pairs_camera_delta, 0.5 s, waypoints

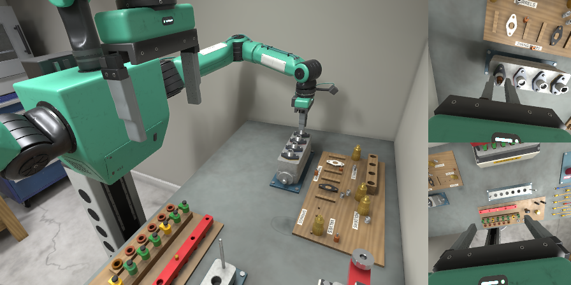R -60 -42 321, 9 86 50, -49 47 -73, 110. L 344 -67 937, 10 86 49, -50 47 -72, 24. Base. Camera 592, -9 -86 -50

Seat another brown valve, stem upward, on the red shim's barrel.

R: position x=-1 y=+0 z=+0 rotation rx=+0.0 ry=+0.0 rz=-0.1 | L: position x=+15 y=-14 z=-31 | base forward=+0 left=+0 turn_left=+0.0
